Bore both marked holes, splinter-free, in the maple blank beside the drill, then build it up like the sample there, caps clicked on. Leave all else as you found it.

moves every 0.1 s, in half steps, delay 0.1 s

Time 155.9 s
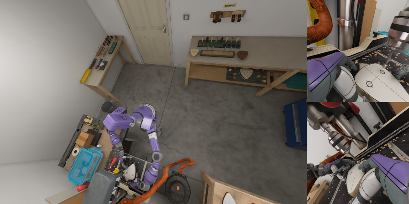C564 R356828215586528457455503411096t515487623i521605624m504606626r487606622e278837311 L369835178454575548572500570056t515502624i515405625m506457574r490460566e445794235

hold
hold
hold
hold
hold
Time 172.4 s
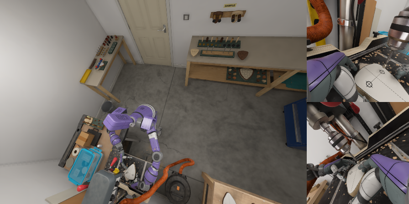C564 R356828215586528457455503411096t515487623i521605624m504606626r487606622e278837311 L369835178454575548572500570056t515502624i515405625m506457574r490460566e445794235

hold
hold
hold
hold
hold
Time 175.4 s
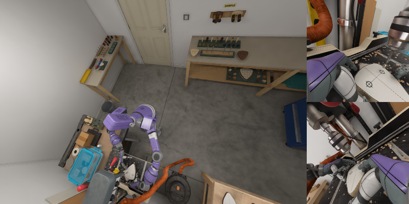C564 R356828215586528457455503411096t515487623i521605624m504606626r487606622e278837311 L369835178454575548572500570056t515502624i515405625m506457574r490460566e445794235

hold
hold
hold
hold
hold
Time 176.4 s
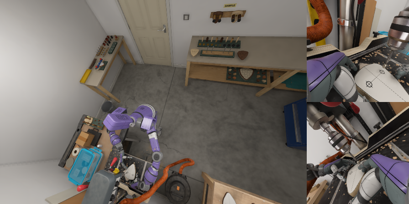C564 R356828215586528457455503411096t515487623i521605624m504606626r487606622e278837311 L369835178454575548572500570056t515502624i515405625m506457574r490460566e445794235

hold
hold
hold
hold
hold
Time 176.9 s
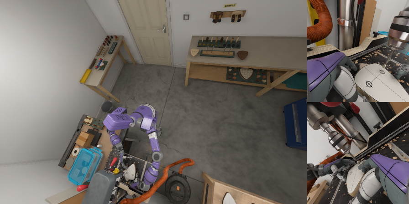C564 R356828215586528457455503411096t515487623i521605624m504606626r487606622e278837311 L369835178454575548572500570056t515502624i515405625m506457574r490460566e445794235

hold
hold
hold
hold
hold
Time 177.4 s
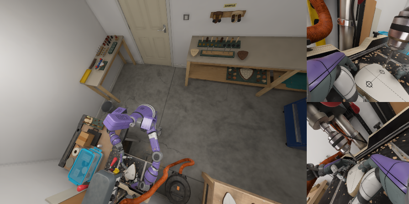C564 R356828215586528457455503411096t515487623i521605624m504606626r487606622e278837311 L369835178454575548572500570056t515502624i515405625m506457574r490460566e445794235

hold
hold
hold
hold
hold
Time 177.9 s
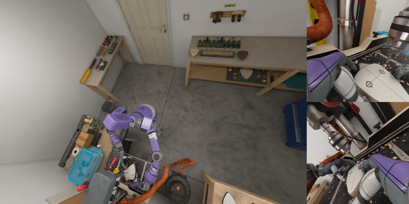C564 R356828215586528457455503411096t515487623i521605624m504606626r487606622e278837311 L369835178454575548572500570056t515502624i515405625m506457574r490460566e445794235

hold
hold
hold
hold
hold
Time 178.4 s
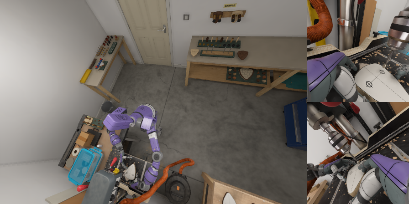C564 R356828215586528457455503411096t515487623i521605624m504606626r487606622e278837311 L369835178454575548572500570056t515502624i515405625m506457574r490460566e445794235

hold
hold
hold
hold
hold
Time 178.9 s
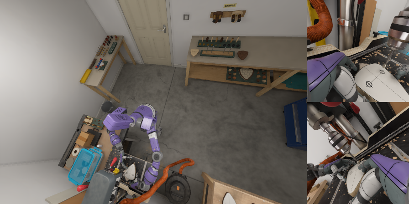C564 R356828215586528457455503411096t515487623i521605624m504606626r487606622e278837311 L369835178454575548572500570056t515502624i515405625m506457574r490460566e445794235

hold
hold
hold
hold
hold
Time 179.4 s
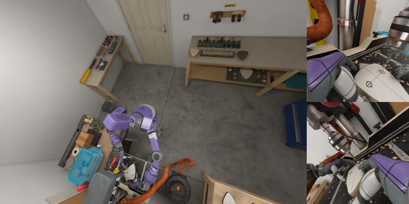C564 R356828215586528457455503411096t515487623i521605624m504606626r487606622e278837311 L369835178454575548572500570056t515502624i515405625m506457574r490460566e445794235

hold
hold
hold
hold
hold
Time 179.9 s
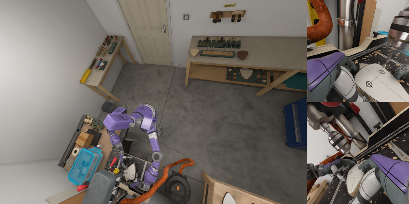C564 R356828215586528457455503411096t515487623i521605624m504606626r487606622e278837311 L369835178454575548572500570056t515502624i515405625m506457574r490460566e445794235

hold
hold
hold
hold
hold
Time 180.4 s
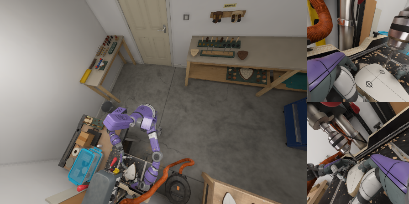C564 R356828215586528457455503411096t515487623i521605624m504606626r487606622e278837311 L369835178454575548572500570056t515502624i515405625m506457574r490460566e445794235

hold
hold
hold
hold
hold
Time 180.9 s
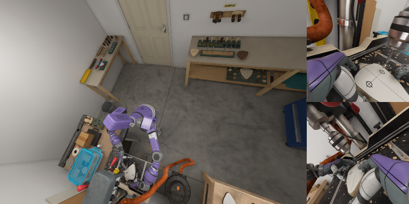C564 R356828215586528457455503411096t515487623i521605624m504606626r487606622e278837311 L369835178454575548572500570056t515502624i515405625m506457574r490460566e445794235

hold
hold
hold
hold
hold
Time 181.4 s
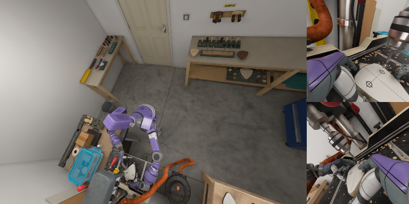C564 R356828215586528457455503411096t515487623i521605624m504606626r487606622e278837311 L369835178454575548572500570056t515502624i515405625m506457574r490460566e445794235

hold
hold
hold
hold
hold
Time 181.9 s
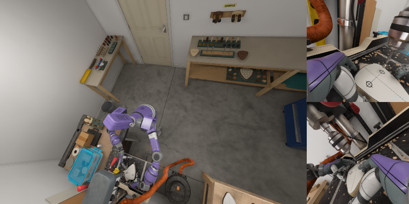C564 R356828215586528457455503411096t515487623i521605624m504606626r487606622e278837311 L369835178454575548572500570056t515502624i515405625m506457574r490460566e445794235

hold
hold
hold
hold
hold
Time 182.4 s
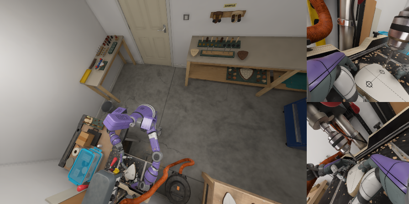C564 R356828215586528457455503411096t515487623i521605624m504606626r487606622e278837311 L369835178454575548572500570056t515502624i515405625m506457574r490460566e445794235

hold
hold
hold
hold
hold
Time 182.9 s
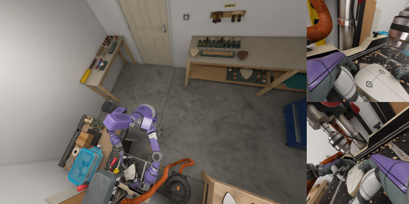C564 R356828215586528457455503411096t515487623i521605624m504606626r487606622e278837311 L369835178454575548572500570056t515502624i515405625m506457574r490460566e445794235

hold
hold
hold
hold
hold
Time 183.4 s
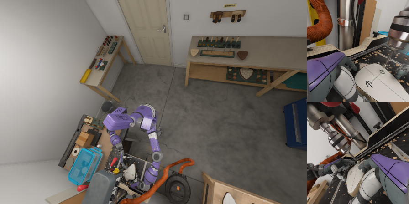C564 R356828215586528457455503411096t515487623i521605624m504606626r487606622e278837311 L369835178454575548572500570056t515502624i515405625m506457574r490460566e445794235

hold
hold
hold
hold
hold
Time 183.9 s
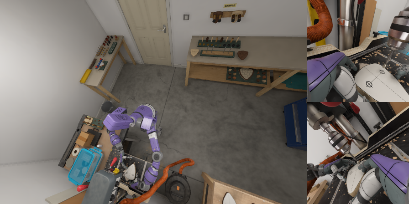C564 R356828215586528457455503411096t515487623i521605624m504606626r487606622e278837311 L369835178454575548572500570056t515502624i515405625m506457574r490460566e445794235

hold
hold
hold
hold
hold
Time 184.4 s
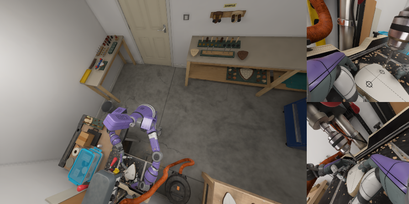C564 R356828215586528457455503411096t515487623i521605624m504606626r487606622e278837311 L369835178454575548572500570056t515502624i515405625m506457574r490460566e445794235

hold
hold
hold
hold
hold
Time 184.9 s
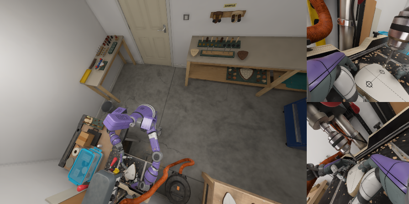C564 R356828215586528457455503411096t515487623i521605624m504606626r487606622e278837311 L369835178454575548572500570056t515502624i515405625m506457574r490460566e445794235

hold
hold
hold
hold
hold
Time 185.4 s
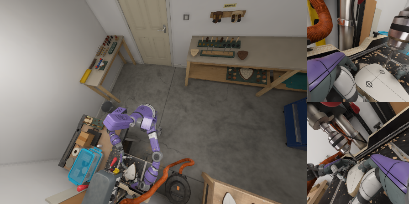C564 R356828215586528457455503411096t515487623i521605624m504606626r487606622e278837311 L369835178454575548572500570056t515502624i515405625m506457574r490460566e445794235

hold
hold
hold
hold
hold
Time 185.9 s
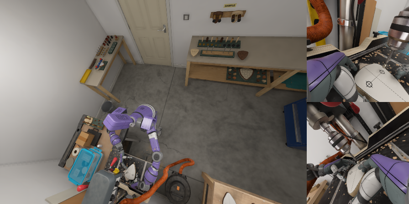C564 R356828215586528457455503411096t515487623i521605624m504606626r487606622e278837311 L369835178454575548572500570056t515502624i515405625m506457574r490460566e445794235

hold
hold
hold
hold
hold
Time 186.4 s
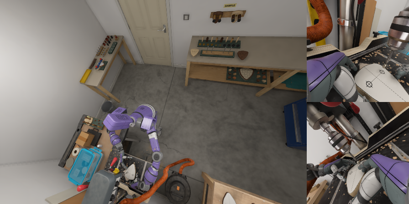C564 R356828215586528457455503411096t515487623i521605624m504606626r487606622e278837311 L369835178454575548572500570056t515502624i515405625m506457574r490460566e445794235

hold
hold
hold
hold
hold
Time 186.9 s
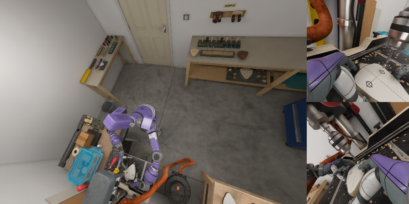C564 R356828215586528457455503411096t515487623i521605624m504606626r487606622e278837311 L369835178454575548572500570056t515502624i515405625m506457574r490460566e445794235

hold
hold
hold
hold
hold
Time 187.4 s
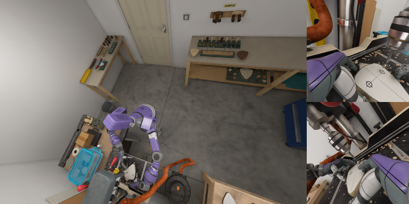C564 R356828215586528457455503411096t515487623i521605624m504606626r487606622e278837311 L369835178454575548572500570056t515502624i515405625m506457574r490460566e445794235

hold
hold
hold
hold
hold
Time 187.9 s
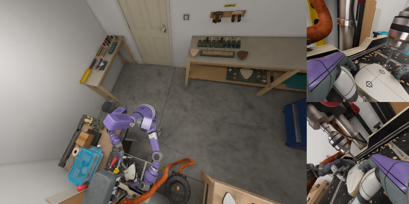C564 R356828215586528457455503411096t515487623i521605624m504606626r487606622e278837311 L369835178454575548572500570056t515502624i515405625m506457574r490460566e445794235

hold
hold
hold
hold
L503500505500496500500
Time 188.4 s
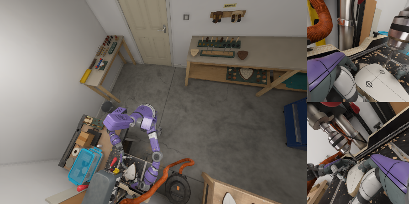C564 R356828215586528457455503411096t515487623i521605624m504606626r487606622e278837311 L369835178454575548572500570056t515502624i515405625m506457574r490460566e445794235

L512496510500492500500
L534488505500492500500
L553478499500494500500
L555476507500488498500
L541480520501478496500
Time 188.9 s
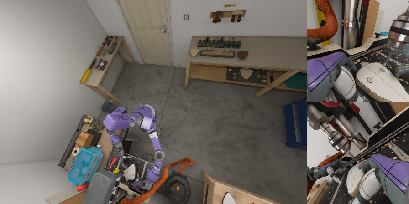C564 R356828215586528457455503411096t515487623i521605624m504606626r487606622e278837311 L376832179451575545568500573056t515502624i515405625m506457574r490460566e453792238

L523486532501470494500
L510490537501466494500
L503492540501466494500e553458538
L503492540501466494500
L503492540501466494500
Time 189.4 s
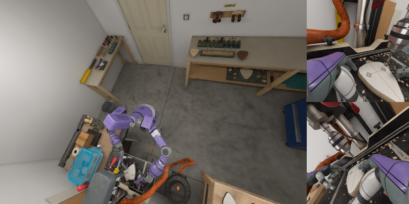C564 R356828215586528457455503411096t515487623i521605624m504606626r487606622e278837311 L382829186445577532546497589056t515502624i515405625m506457574r490460566e470785247

L501490541501466494500
L495492544503468493500
L490494549503470495500
L474496561502478498500e506482509
L458500570500488498500e491486496
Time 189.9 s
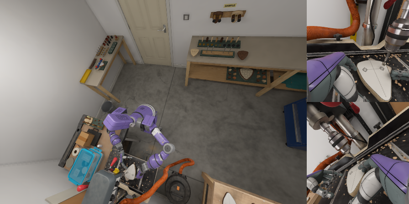C564 R356828215586528457455503411096t515487623i521605624m504606626r487606622e278837311 L381827197443580516519494598056t515502624i515405625m506457574r490460566e477776253

L453508567
L461512556
L477516534
L492520512
L498514502
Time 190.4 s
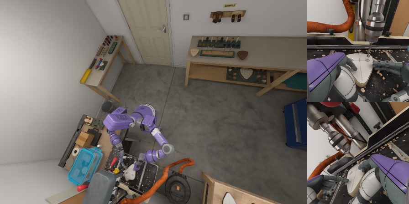C564 R356828215586528457455503411096t515487623i521605624m504606626r487606622e278837311 L372829212443581512513495599056t515502624i515405625m506457574r490460566e474775251

L500506500
hold
hold
Li499500501
hold
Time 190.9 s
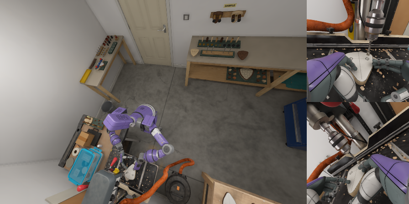C564 R356828215586528457455503411096t515487623i521605624m504606626r487606622e278837311 L372830212442581512513495599056t515502624i516404625m506457574r490460566e474776251

hold
hold
hold
Li499500499
hold
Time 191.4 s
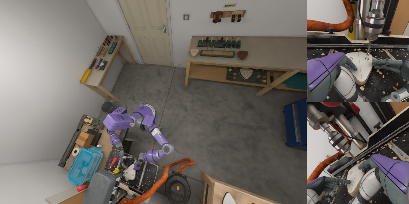C564 R356828215586528457455503411096t515487623i521605624m504606626r487606622e278837311 L371830212442581512513495599056t515502624i515405626m506457574r490460566e474776251

hold
R491486506
R478468511
R460454513
R447450511e453444520
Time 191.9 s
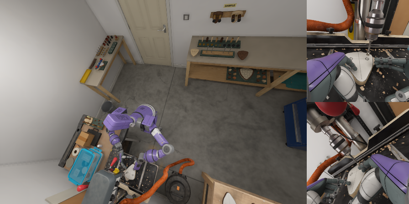C564 R354825216586528457455503411096t515487623i521605624m504606626r487606622e276835312 L371830212442581512513495599057t515502624i515404625m506457574r490460566e474776251

R436442524e442432535
R431434540e440426552
R429430548500498500500
R429424548 Li498500500
R436422543498498498500
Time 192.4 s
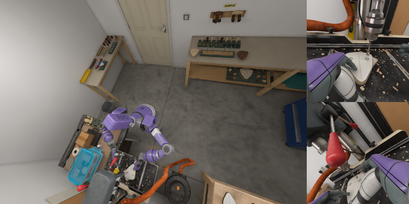C564 R338809224586528457455503411096t515487623i521605624m504606626r487606622e262818322 L371830212442581512513495599057t515502624i515404625m506457574r490460566e474776251

R445416539
R455406530497496497500
R462398525495494497500
R470394515495494495500
R475396506495494495500
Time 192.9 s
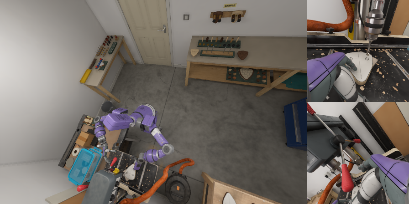C564 R324786234588525459457501410096t515487623i521605624m504606626r487606622e255800336 L371830212442581512514495599057t515502624i515404625m506457574r490460566e474776251

R477392491495494495500e500476469
R480392476495494495500e503478448
R483398461495494495500
R486404452495496497500
R486406446495496497500
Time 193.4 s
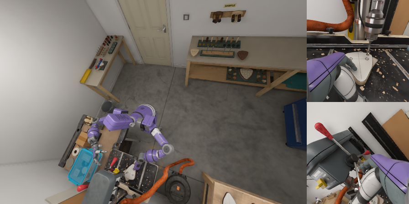C564 R318758230591520463462499407096t515487623i521605624m504606626r487606622e256793325 L371830212442581512513495599057t515502624i515404625m506457574r490460566e474776251

R488402443493496495500
R487404441493496495500
R487406441495496495500
R487404439495496495500
R487404439495496495500
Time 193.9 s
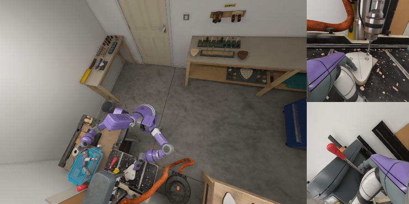C564 R315733216593515466467495406096t515487623i521605624m504606626r487606622e264784303 L371830212442581512513495599057t515502624i515404625m506457574r490460566e474776251

R487408441495496495500
R489406441493498495500
R512422444495498495500
R542440448497500497500
R561462458e554456476 Li499501501
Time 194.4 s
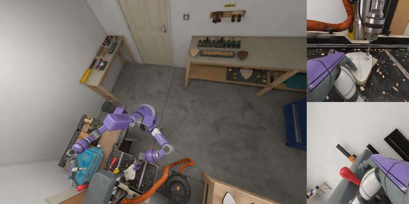C564 R314708202595510471472492404096t515487623i521605624m504606626r487606622e281765286 L371830212442581512513495599056t515502624i515404625m506457574r490460566e474776251

R563484470498502498500e530482485
R540500485
R515502493
Li499500499
hold
